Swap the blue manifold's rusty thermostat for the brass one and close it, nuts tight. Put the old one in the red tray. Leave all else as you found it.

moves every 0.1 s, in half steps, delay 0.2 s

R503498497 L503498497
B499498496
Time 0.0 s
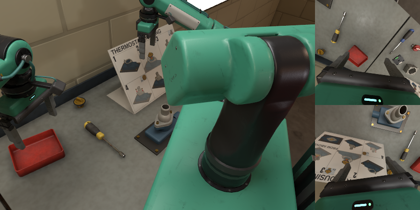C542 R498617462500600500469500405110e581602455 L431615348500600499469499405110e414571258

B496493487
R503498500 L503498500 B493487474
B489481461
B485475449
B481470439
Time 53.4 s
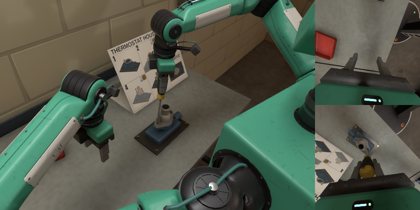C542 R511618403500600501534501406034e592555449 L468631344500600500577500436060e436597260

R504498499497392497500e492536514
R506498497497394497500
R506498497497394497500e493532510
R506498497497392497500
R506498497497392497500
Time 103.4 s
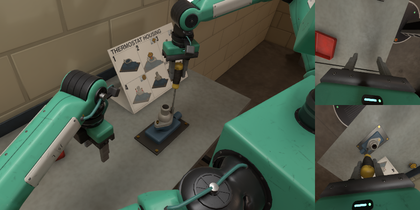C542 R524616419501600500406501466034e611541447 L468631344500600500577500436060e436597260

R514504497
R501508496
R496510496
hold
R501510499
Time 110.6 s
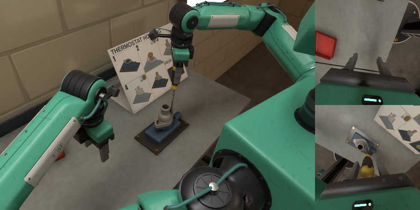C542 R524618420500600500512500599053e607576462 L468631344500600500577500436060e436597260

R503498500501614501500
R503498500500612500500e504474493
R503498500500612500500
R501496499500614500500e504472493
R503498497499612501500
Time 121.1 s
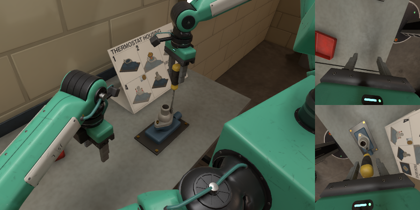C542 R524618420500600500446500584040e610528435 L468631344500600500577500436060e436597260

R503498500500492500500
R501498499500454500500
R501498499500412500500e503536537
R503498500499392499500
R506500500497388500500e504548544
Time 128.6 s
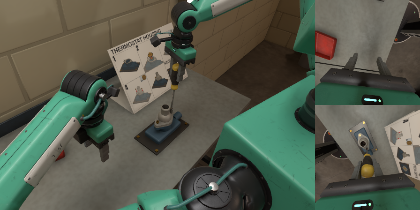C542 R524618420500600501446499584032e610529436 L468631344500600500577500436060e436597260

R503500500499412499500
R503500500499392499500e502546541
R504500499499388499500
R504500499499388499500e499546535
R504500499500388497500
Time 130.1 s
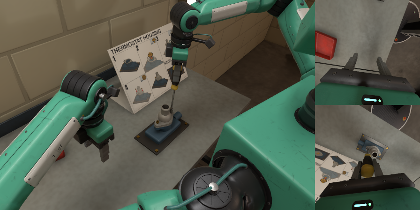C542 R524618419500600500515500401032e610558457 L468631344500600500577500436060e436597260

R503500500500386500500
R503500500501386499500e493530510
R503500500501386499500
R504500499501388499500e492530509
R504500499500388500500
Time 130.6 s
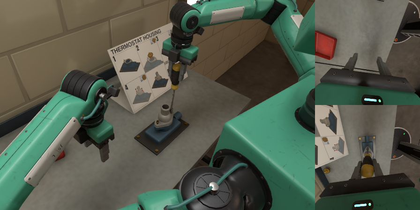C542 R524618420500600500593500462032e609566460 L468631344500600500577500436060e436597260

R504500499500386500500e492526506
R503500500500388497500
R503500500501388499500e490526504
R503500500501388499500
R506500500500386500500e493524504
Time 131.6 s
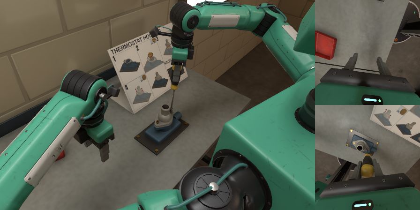C542 R524618419500600500494500600031e606579462 L468631344500600500577500436060e436597260

hold
R504500499500500500521
hold
hold
R503500500
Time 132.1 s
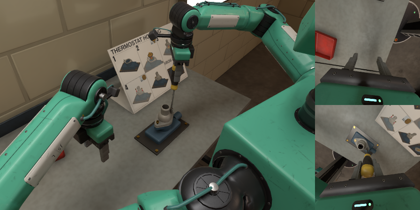C542 R524618419500600500489500599042e606579462 L468631344500600500577500436060e436597260

R503498500500508500500
R503498500500546500500
R503498500501588501500e506480497
R503498500501610501500
R504498499500614500500e504476496
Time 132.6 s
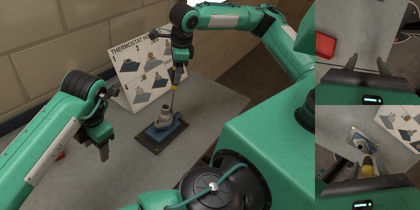C542 R524618420500600500512500599052e606577462 L468631344500600500577500436060e436597260

R504498499500614500500
R503498500500612500500e506474494
R503498500499612501500
R503498500500612500500
R503498500500614500500e503472492
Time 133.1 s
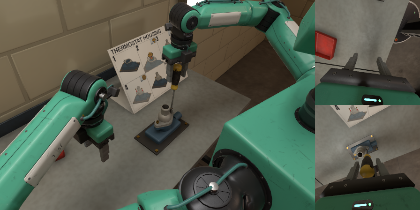C542 R524618420500600500591500541052e608570461 L468631344500600500577500436060e436597260

R501498499501612501500
R503498500501614501500e506470491
R504498499499614501500
R504498499499612501500e504472490
R503498500500612500500
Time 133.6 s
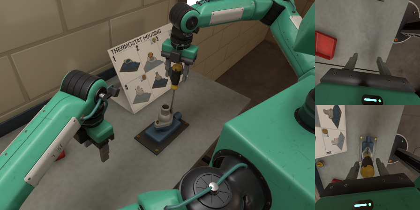C542 R524618420500600500581500442052e609563459 L468631344500600500577500436060e436597260

R503498500500612500500e501468484
R503498500500612500500
R504498499500614500500e503464483
R503498500499614501500
R504498499500612503500
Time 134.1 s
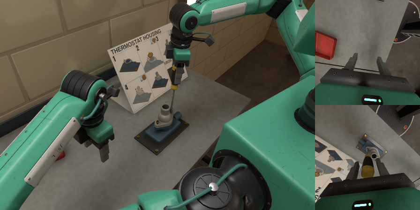C542 R524618420500600500492500400052e610554455 L468631344500600500577500436060e436597260

R503498500500612500500e500464480
R501498499500614500500
R501498499500614500500e500460475
R504498499499612501500
R504496501500612503500e500460472
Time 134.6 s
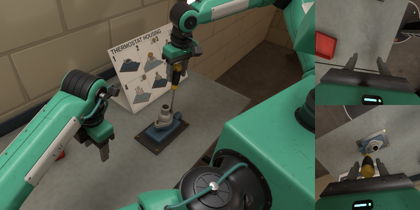C542 R524618419500600500410500457052e611544449 L468631344500600500577500436060e436597260

R503498500501614501500
R504498499500604500500e494462466
R503498500500566500500
R503496500500526500500
R503498500
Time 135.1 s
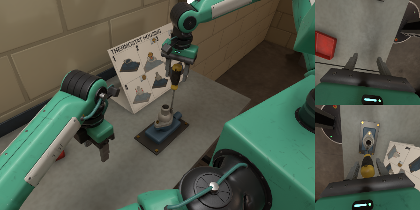C542 R524618419500600500414500551052e611534441 L468631344500600500577500436060e436597260

R503500500499500501460
R503500500500498503460
R504498499501498501460
hold
R503498500500492500500
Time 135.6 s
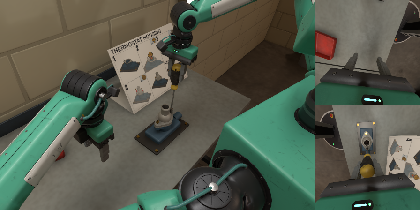C542 R524618420500600500416500555034e611534441 L468631344500600500577500436060e436597260

R503498500500454500500
R503498500500412500500e497534528
R503498500500392500500
R504498499500390500500
R504500499500386500500e496544530
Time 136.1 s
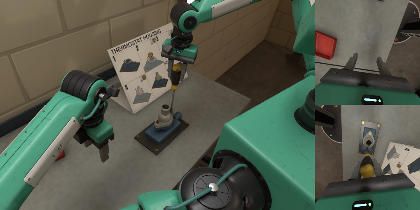C542 R524618420500600500401500515034e611540446 L468631344500600500577500436060e436597260

R504500499500386500500
R504500499500386497500e494540523
R503498500500388497500
R503498500500388497500e492538520
R504498499501388499500
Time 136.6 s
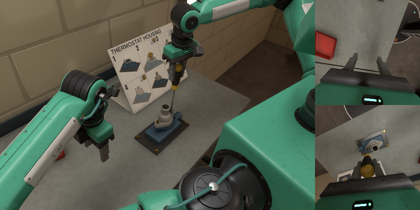C542 R524618420499600500437500422034e611551453 L468631344500600500577500436060e436597260

R504500499501386499500e493534516
R506500500501386499500
R504500501501386499500e493534513
R503498500501388499500
R503500500501388499500e490528510
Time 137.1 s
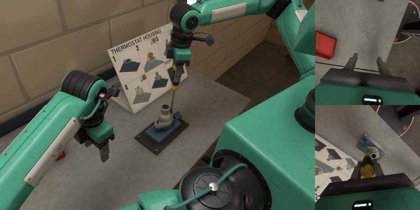C542 R524618419499600500535500406034e610560458 L468631344500600500577500436060e436597260

R504500499501386499500
R504500499501388499500
R504500499501386499500e493526507
R503500500501386499500
R503500500500386500500
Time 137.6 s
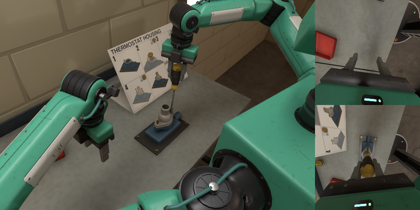C542 R524618419500600500598500482034e608568460 L468631344500600500577500436060e436597260

R503500500500388500500e493528507
R503500500500388500500
R504500499500388500500
R504500499500386500500e493526504
R503500500500386500500
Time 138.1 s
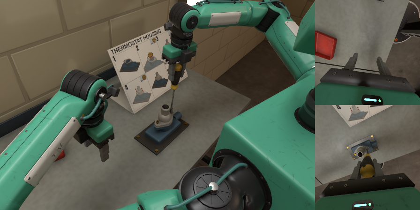C542 R524618420500600500566500575034e607575462 L468631344500600500577500436060e436597260

R503500500500394500500e494520503
R503500500500432500500
R504500499500476500500
hold
hold
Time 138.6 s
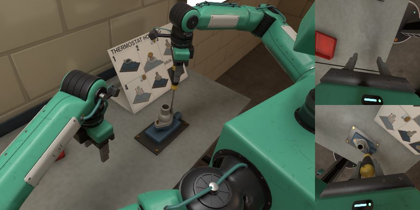C542 R524618420500600500490500599034e606579462 L468631344500600500577500436060e436597260

R503500500500500500518
hold
hold
hold
R504498499500508500500
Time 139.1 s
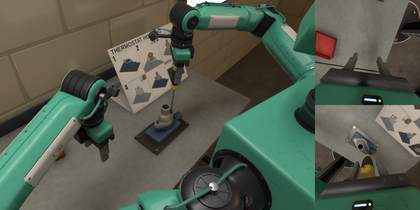C542 R524618420500600500489500599052e606579462 L468631344500600500577500436060e436597260

R503498500500546500500
R503498500500588500500e503482497
R503498500500610500500
R504498499500614500500
R503498500501612501500e506474494
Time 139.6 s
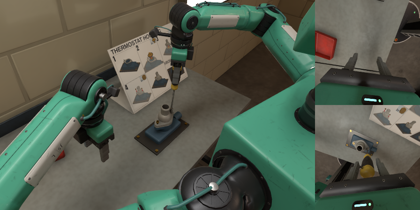C542 R524618420500600500532500595052e606576462 L468631344500600500577500436060e436597260

R503498500501612501500
R503498497499612501500
R504498499499614501500e504476493
R503498500500612500500
R503498500500612500500e503470492
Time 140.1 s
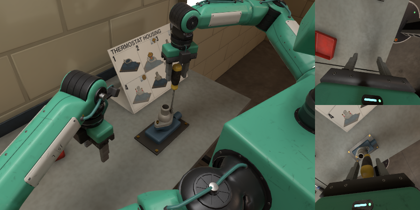C542 R524618419500600500598500521052e608569461 L468631344500600500577500436060e436597260

R501498499500612500500
R503498500500614500500e504470490
R504498499500612500500
R503498500501614501500
R503498500500614503500e504470487
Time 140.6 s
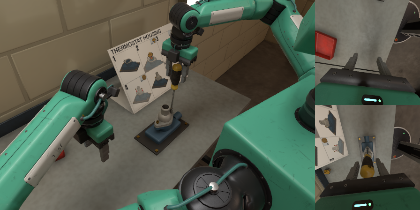C542 R524618420500600500568500427052e609561458 L468631344500600500577500436060e436597260

R503498500499612501500
R504496499499612501500e504466484
R504498499500612500500
R503498500500614500500e501464482
R503498500499612501500
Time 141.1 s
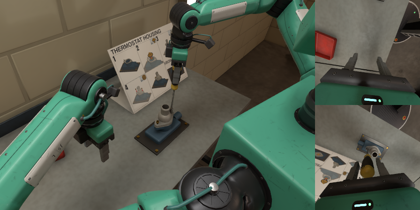C542 R524618420500600500471500404052e611553454 L468631344500600500577500436060e436597260

R503498500499612501500e501464479
R504498499500612500500
R503498500500612500500e498460473
R503498500500612500500
R503498500501612501500e497460469
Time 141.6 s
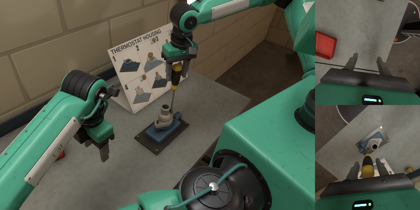C542 R524618419500600500403500476052e611542448 L468631344500600500577500436060e436597260

R503498500501604501500
R504498499499566501500
R504498499499526501500
hold
R503498500500498500460
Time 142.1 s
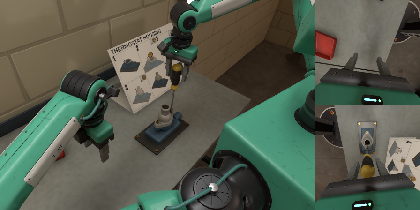C542 R524618419500600500416500554052e611535443 L468631344500600500577500436060e436597260

R503498500500498500460
R503498500500500500460
R503498500500500500490
R503498500501492501490
R503498500501454501490e497514511
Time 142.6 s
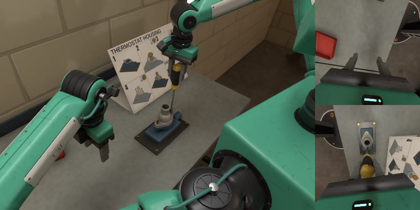C542 R524618420500600500416500554033e611536443 L468631344500600500577500436060e436597260

R503498500500412500500
R503500500500392500500e497540531
R503500500500388500500
R504500499500386500500
R504500499500386500500e497542525
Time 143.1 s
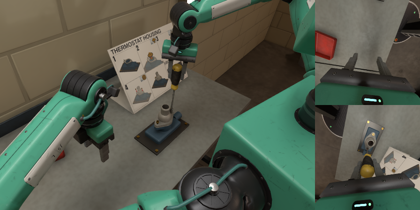C542 R524618420500600500400500494033e611543448 L468631344500600500577500436060e436597260

R504500499499386499500
R504500499499386499500e493540521
R504500499500388497500
R504500499500388497500e492536517
R504500499500388497500
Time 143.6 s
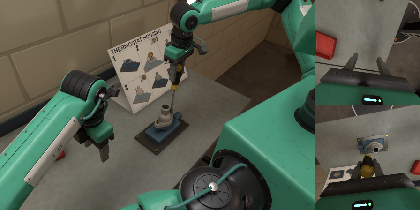C542 R524618420499600500456500410033e611553455 L468631344500600500577500436060e436597260

R504500499501388499500e492534514
R506500500501386499500
R506500500500386497500e492532511
R503500500500388497500
R503500500501386499500e489532509
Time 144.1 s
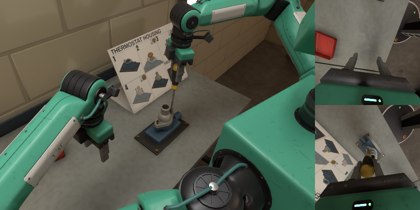C542 R524618419499600500555501416033e610562459 L468631344500600500577500436060e436597260

R504500499501386499500
R504500499500394500500e492524506
R504500499500432500500
hold
R503502500500496500500
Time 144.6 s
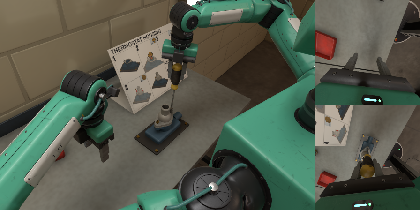C542 R524618420500600500600500499033e608569460 L468631344500600500577500436060e436597260

hold
hold
R504484499
R504466499
R506456500
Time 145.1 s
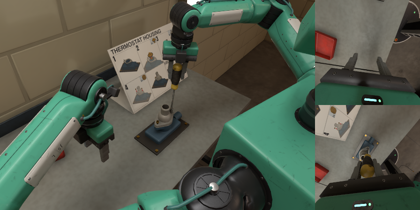C542 R524618420500600500600500504033e608569460 L468631344500600500577500436060e436597260

R511456506500498500500 L508498503500500500462
R530466524500494500500 L523506525500498500500
R552476546500490500500e557500511 L543514554500496500500
R574482568500484500500e583508515 L561520580500494500500
R589480580500480500500e598516515 L572524595500492500500
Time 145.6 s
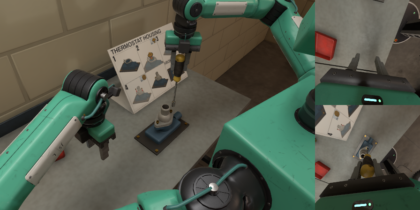C542 R528608423500600500600500507033e615566461 L470632348500600500577500437026e434598268

R594480582500478500500e603522512 L578526597500492500500
R595478580500478500500e600524507 L577526596500492500500
R594478579500480500500e596522500 L575526595500492500500
R592478580501480499500e593518494 L574526596503492500500
R592480583501478499500e592502484 L574526596503494500500
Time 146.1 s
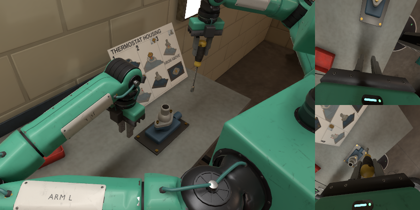C542 R551604444499600500597501525033e643571464 L489639373500600499582500442022e431601308

R594480582500478500500e588502480 L574526596501494499500
R594478582500480500500e578512481 L567524586501494499500
R594478582501480499500e569508479 L555522572503494500500
R588478579501478499500e562502477 L533524544
R582478573500480500500e551504480 L514524520501498499500
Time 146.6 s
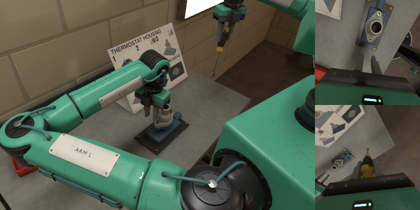C542 R575599467500600500590501543033e666573459 L507646398500600499585500447022e440604339

R568482559500484500500e537508486 L501516504
R551488545501488499500
R527492524501492499500 L497498497501500501500
R509494506
L499498496
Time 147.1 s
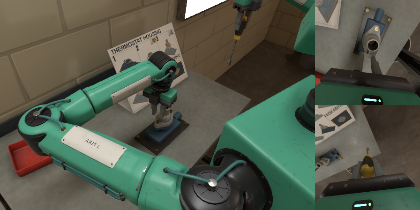C542 R594595484500600499583500556033e675575455 L510651402500600500586500449022e441606342

hold
hold
hold
hold
R496496493 L497500494
hold
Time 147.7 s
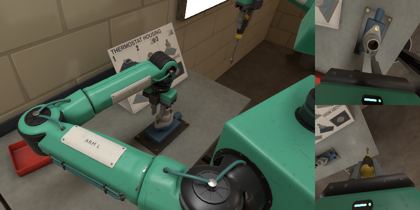C542 R594595485500600500582500557033e675575455 L510650402499600500586501449022e441606341

hold
hold
L500498497
L500504497
L500524497
L501542499499500499500
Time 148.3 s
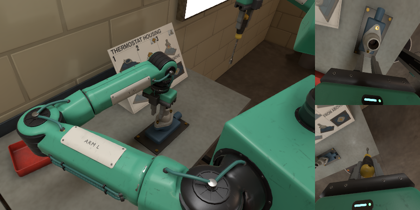C542 R594595484500600500582500557033e675575455 L510651402499600500586501449022e441606341

L501544499
L501536499
L500518497
hold
L500500497
